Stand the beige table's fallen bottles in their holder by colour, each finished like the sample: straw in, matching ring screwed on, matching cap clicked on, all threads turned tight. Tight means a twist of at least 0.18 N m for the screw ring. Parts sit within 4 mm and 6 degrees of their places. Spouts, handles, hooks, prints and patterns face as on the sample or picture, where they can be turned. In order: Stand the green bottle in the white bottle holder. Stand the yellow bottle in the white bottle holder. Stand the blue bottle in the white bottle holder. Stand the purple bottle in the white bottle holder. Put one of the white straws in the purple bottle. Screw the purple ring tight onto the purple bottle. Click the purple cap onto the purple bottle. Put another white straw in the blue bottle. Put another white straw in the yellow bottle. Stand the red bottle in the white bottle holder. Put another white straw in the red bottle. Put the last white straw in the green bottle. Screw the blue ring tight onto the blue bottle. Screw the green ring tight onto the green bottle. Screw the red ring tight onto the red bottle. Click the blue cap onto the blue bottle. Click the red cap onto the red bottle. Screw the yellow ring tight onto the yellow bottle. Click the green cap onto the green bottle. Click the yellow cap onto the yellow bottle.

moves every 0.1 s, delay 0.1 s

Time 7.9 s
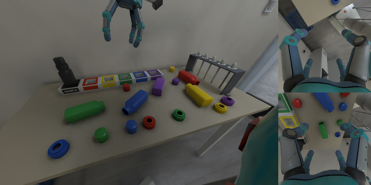C538 R486510330476596487453477415093t500446623i553500623m500553623r447500623e570434336 L413495249501600500581500559100t500557623i557500623m500443623r443500623e378434187 E464538

R462552496500492507500 L493507495
R462552496500492506500 L499501498
R463551496501492506500
R465550495501493506500
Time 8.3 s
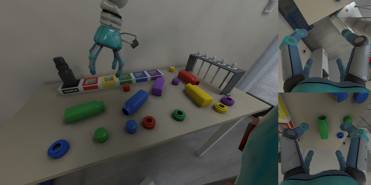C538 R466537327468593482469472409094t500446623i553500623m500553623r447500623e549454339 L411499247500600500581500559100t500557623i557500623m500443623r443500623e377437183 E464538

R469546494501495505500
R474540494501496504500
R482529495
R490518496
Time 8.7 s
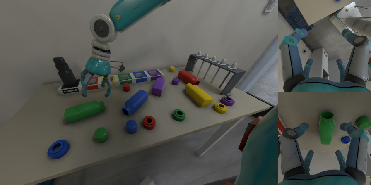C538 R456554325465592481476471407094t500446623i553500623m500553623r447500623e539467337 L411498247500600500581500559100t500557623i557500623m500443623r443500623e377437183 E464538

R496508498
hold
hold
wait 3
R501497499 L501498499
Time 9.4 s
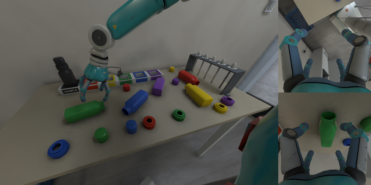C538 R454557324464592481476472407094t500446623i553500623m500553623r447500623e536471336 L411498247500600500581500559100t500557623i557500623m500443623r443500623e377437183 E464538

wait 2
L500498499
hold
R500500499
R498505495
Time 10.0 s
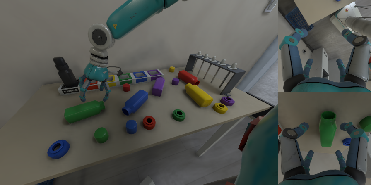C538 R454557324464592481476472407094t500446623i553500623m500553623r447500623e536471336 L411498247500600500581500559100t500557623i557500623m500443623r443500623e377436183 E464538

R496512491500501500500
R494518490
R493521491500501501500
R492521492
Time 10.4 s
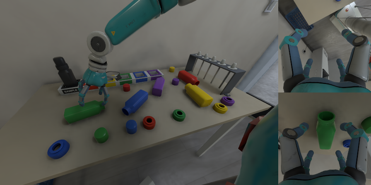C538 R452562321464592481475472407094t500446623i553500623m500553623r447500623e533474335 L411498247500600500581500559100t500557623i557500623m500443623r443500623e377436183 E464538

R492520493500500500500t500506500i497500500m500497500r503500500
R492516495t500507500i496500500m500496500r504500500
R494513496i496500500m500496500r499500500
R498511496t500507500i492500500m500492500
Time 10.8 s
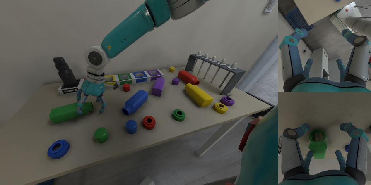C538 R448570319463591482475471408088t500450623i551500623m500551623r445500623e529481331 L411498247500600500581500559100t500557623i557500623m500443623r443500623e377436183 E464538

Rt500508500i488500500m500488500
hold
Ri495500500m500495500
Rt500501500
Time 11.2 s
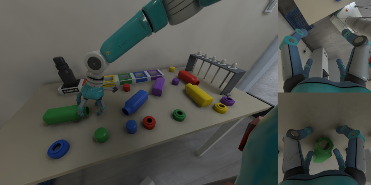C538 R448573318463591481475471408069t500459623i541500623m500541623r446500623e527483330 L411498247500600500581500559100t500557623i557500623m500443623r443500623e377436183 E464538

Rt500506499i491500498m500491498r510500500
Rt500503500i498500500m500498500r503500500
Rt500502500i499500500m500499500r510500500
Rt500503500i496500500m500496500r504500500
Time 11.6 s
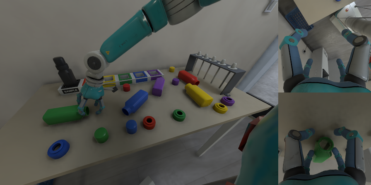C538 R447573318464591481475471408059t500463623i535500623m500536623r450500623e527483330 L411498247500600500581500559100t500557623i557500623m500443623r443500623e377436183 E464538

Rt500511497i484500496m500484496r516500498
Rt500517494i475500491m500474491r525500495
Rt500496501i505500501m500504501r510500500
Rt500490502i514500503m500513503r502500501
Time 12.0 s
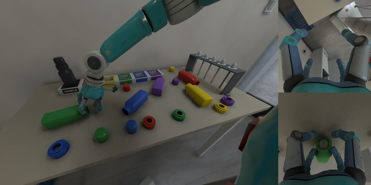C538 R447573318464591481475471408040t500472621i524500620m500526621r462500622e527483330 L411498247500600500581500559100t500557623i557500623m500443623r443500623e377436183 E464538

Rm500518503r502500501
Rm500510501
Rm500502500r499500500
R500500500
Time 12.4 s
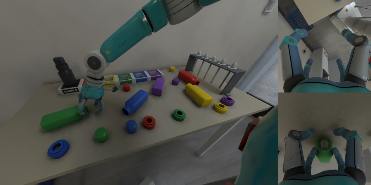C538 R448573318464591482475471408063t500463623i536500623m500539623r464500623e527483330 L411498247500600500581500559100t500557623i557500623m500443623r443500623e377436183 E464538

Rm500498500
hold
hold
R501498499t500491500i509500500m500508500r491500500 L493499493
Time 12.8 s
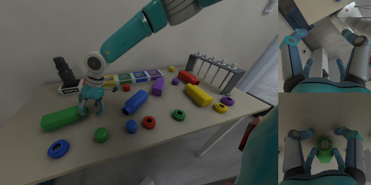C538 R447574318464591481475471408063t500462623i538500623m500539623r463500623e527484330 L411498247500600500581500559100t500557623i557500623m500443623r443500623e377436183 E464538

R500497499t500495500i505500500m500504500r495500500 L484499487
R499490498t500488500i512500500m500511500r488500500 L476500480
R497482497t500489500i511500500m500511500r488500500 L471501477
R494471496500499500500i510500500r490500500e496479503 L475500480
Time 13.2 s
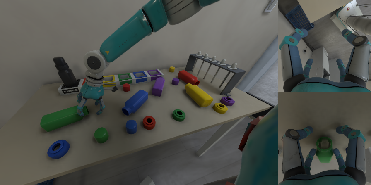C538 R447572318464591481475471408075t500456623i544500623m500544624r456500623e527482330 L404498242500600500581500559100t500557623i557500623m500443623r443500623e377437175 E464538

R490464494 L483499486500500501500
R486465492500499500500 L492499493
R484472491500499500500
R486488492
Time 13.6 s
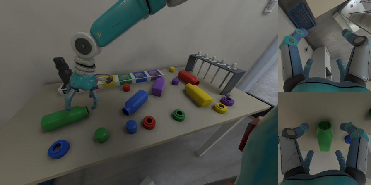C538 R442558315464591481476471407093t500446623i553500623m500553624r447500623e524472330 L396499236500600500581500558100t500557623i557500623m500443623r443500623e378438166 E464538

R491502494
R496505497
hold
hold
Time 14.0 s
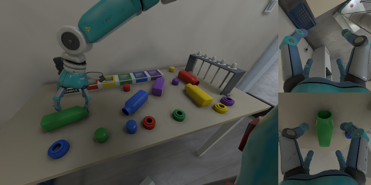C538 R438558313464591481476471407093t500446623i553500623m500553624r447500623e521473329 L396499236500600500581500558100t500557623i557500623m500443623r443500623e378438166 E464538

hold
R498506498500499500500
R495514496
R493518494 L500499499
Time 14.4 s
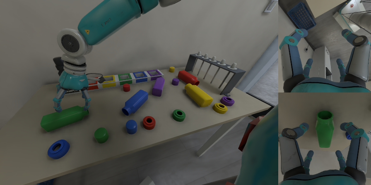C538 R437561313464591480477471407093t500446623i553500623m500553624r447500623e520476327 L396499236500600500581500559100t500557623i557500623m500443623r443500623e378438166 E464538

R492519494
R492520494
R491519495500500500500t500506500i496500500m500497500r504500500
R492516495i495500500m500496500r505500500
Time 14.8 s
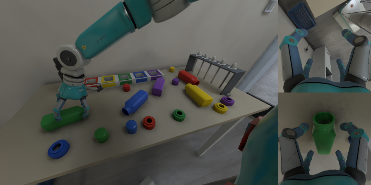C538 R433570310464591480477471407092t500447623i553500623m500553624r447500623e516484322 L396499236500600500581500558100t500557623i557500623m500443623r443500623e378438166 E464538

R495512496
R498506498i496500500m500496500r504500500
Rt500504500i491500500m500492500r509500500
R500499499t500513499i479500497m500479497r521500497
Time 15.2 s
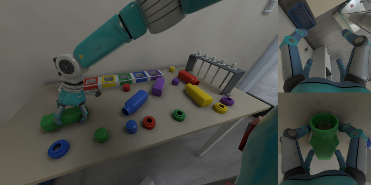C538 R432574310464591480477471407082t500453623i547500623m500548624r453500623e514488319 L396499236500600500581500559100t500557623i557500623m500443623r443500623e378438166 E464538

Rt500515498i477500496m500477496r523500496
Rt500520496i471500492m500471492r530500492
Ri472500493m500472493
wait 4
R500497500
hold
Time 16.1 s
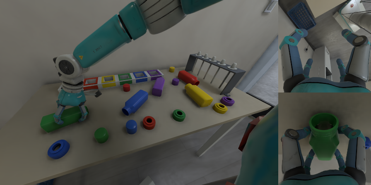C538 R432574309464591480477471407074t500456623i543500623m500543623r457500623e514488319 L396499236500600500581500559100t500557623i557500623m500443623r443500623e378438166 E464538

hold
hold
R505490501
R510480505501500500500
R516469512505497501500
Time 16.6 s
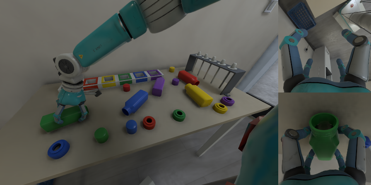C538 R432572310464591480477471407074t500456623i543500623m500543623r457500623e514486320 L396499236500600500581500559100t500557623i557500623m500443623r443500623e378438166 E464538

R521463519509494501500
R525465530518490500500
R528471538526485500500
R527476542530482499500
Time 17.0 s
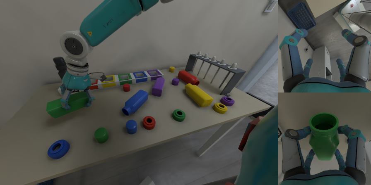C538 R442557321465594496489491401074t500456623i543500623m500543623r457500623e523465330 L396499236500600500581500559100t500557623i557500623m500443623r443500623e378438166 E464538

R526481543531481497500
R526484543532482494500
R526485543532482492500e505478500
R525484543532482491500e503482499
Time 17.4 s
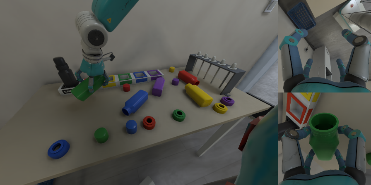C538 R453551338466591525514531406074t500456623i543500623m500543623r457500623e526454332 L396499236500600500581500559100t500557623i557500623m500443623r443500623e378438166 E464538

R525484543532483489500e504488500
R525485543532485487500e508499504
R525485543532486485500e512506507
R525487542531488484500e510508506
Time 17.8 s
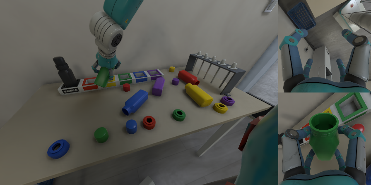C538 R464545359469576557543565437074t500456623i543500623m500543623r457500623e529449332 L396499236500600500581500558100t500557623i557500623m500443623r443500623e378438166 E464538

R525488541530489483500e508510505
R522491537527491483500e508513505
R519496532523494485500e501514502
R514502522516496490500
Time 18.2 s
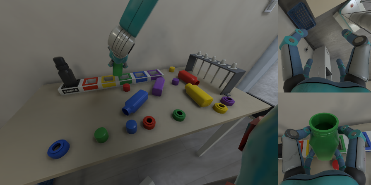C538 R474540377472552581568570478074t500456623i543500623m500543623r457500623e533453335 L396499236500600500581500558100t500557623i557500623m500443623r443500623e378438166 E464538

R508507512509498494500
R504505505504499497500
hold
hold
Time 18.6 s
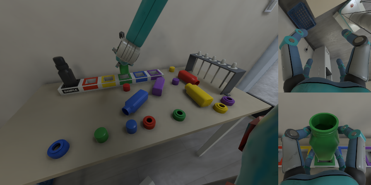C538 R478542385474541587576564493074t500456623i543500623m500543623r457500623e532458335 L396499236500600500581500558100t500557623i557500623m500443623r443500623e378438166 E464538

hold
hold
R500506499501501501500
R500515498502501502500
R500521498
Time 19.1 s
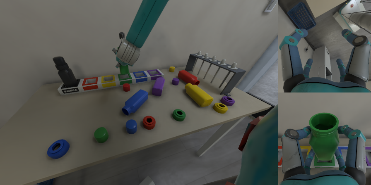C538 R478543385474541588576565493074t500456623i543500623m500543623r457500623e531459335 L396499236500600500581500559100t500557623i557500623m500443623r443500623e378438166 E464538

R500522500501500501500
R500522500
R500520499e496520496
R500516499i473499493m499473493r529499492e496516496
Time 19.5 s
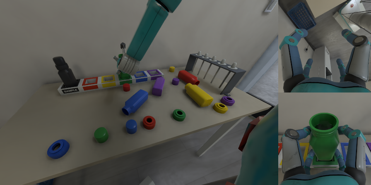C538 R478553384474539588575566493074t500456623i543500623m500543623r457500623e530469334 L396499236500600500581500559100t500557623i557500623m500443623r443500623e378438166 E464538

R501512499i473499493m499473493r528499492e495511496
R501507499i473499493m499473493r528499492e498507498
Ri473499493m499473493r528499492e501503500
Ri473499493m499473494r528499493
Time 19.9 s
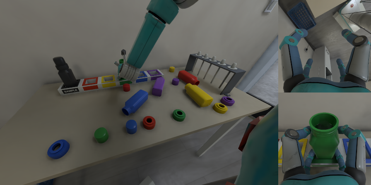C538 R478559384474539588575566493074t500456623i543500623m500544623r457500623e528475332 L396499236500600500581500559100t500557623i557500623m500443623r443500623e378438166 E464538

Ri473499493m499473494r528499493
Rt500514498i479499496m499479496r522499496
Rt500505499i493500499m500493499r508500499
Rt500499500i501500500m500501500r499500500
Rt500498500i502500500m500502500r498500500
Rt500497500i503500500m500503500r497500500
Rt500496500i503500500m500504500r496500500
Rt500496500i505500500m500504500r496500500
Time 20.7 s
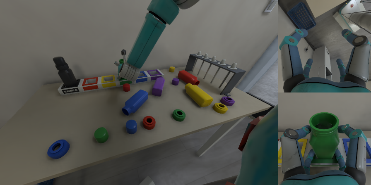C538 R478559384474539588575566493080t500453623i546500623m500546623r454500623e528475332 L396499236500600500581500559100t500557623i557500623m500443623r443500623e378438166 E464538

Rr496500500
Rt500499500i502500500r498500500
Rt500501500
R500497498499500500500t500498500i503500500m500503500r497500500
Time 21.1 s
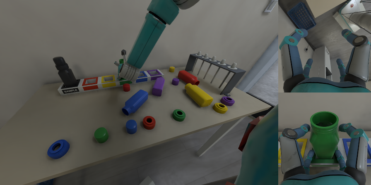C538 R478559384474539588575566493087t500450623i550500623m500550623r450500623e528475332 L396499236500600500581500559100t500557623i557500623m500443623r443500623e378438166 E464538

R502492493496500499500
R505484486491500498500
R509476478485500496500
R516472472481500494500t500498500i502500500m500502500r499500500e524453510 Le500500500
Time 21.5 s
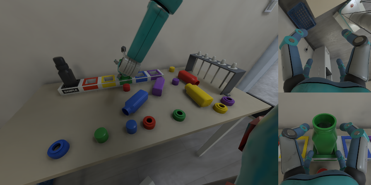C538 R479555380475548584576563487091t500448623i552500623m500552623r448500623e530469334 L396499236500600500581500559100t500557623i557500623m500443623r443500623e378438166 E464538

R532477474478501493500i501500500e547462514
R549486481476501493500e565473514
R561494488475501494500e573480509
R565498491475501493500e573488503
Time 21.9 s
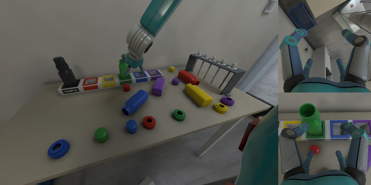C538 R499547369482578560582545465094t500446623i553500623m500554623r447500623e556450340 L396498236500600500581500558100t500557623i557500623m500443623r443500623e378438166 E464538

R567499493475501493500e565487496
R568501493475501493500e557489491
R567502493475501493500e551494488
R566501493475501493500e548499486
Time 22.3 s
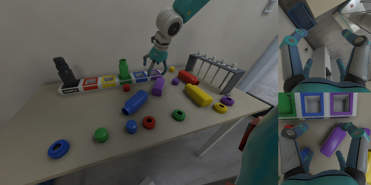C538 R528548366492596528585521451094t500446623i553500623m500554623r447500623e583446337 L396499236500600500581500558100t500557623i557500623m500443623r443500623e378438166 E464538

R566501492476501493500
R566501491479500494500
R565503490483500496500
R563506490486501497500
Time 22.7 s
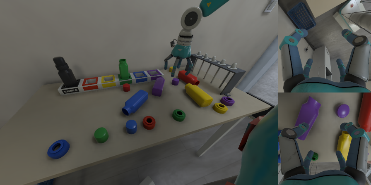C538 R553549363499600501585501447094t500446623i553500623m500554623r447500623e596447332 L396499236500600500581500558100t500557623i557500623m500443623r443500623e378438166 E464538

R555512489483501496500
R543517488480500495500
R525517489485499497500
R511514491
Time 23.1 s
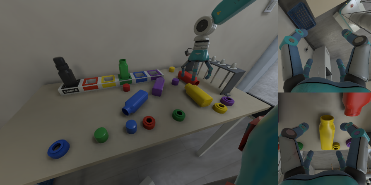C538 R574555358505597476584483448094t500446623i553500623m500554623r447500623e603451329 L396499236500600500581500559100t500557623i557500623m500443623r443500623e378438166 E464538

R504508494499500499500
hold
hold
hold
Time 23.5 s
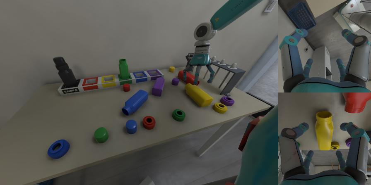C538 R576558356506596473584481449094t500446623i553500623m500554623r447500623e602453330 L396499236500600500581500559100t500557623i557500623m500443623r443500623e378438166 E464538

hold
R500508498500499500500
R501518496
R501523492
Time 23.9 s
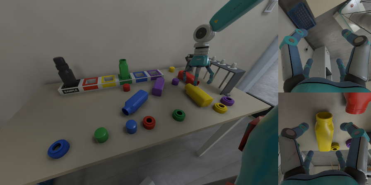C538 R576561355506596473584481450094t500446623i553500623m500554623r447500623e602454331 L396499236500600500581500559100t500557623i557500623m500443623r443500623e378438166 E464538

R502523490t500506500i495500500m500495500r505500500
R503521489m500494500r506500500e494509504
R503517491i494500500
R501509495i497500500
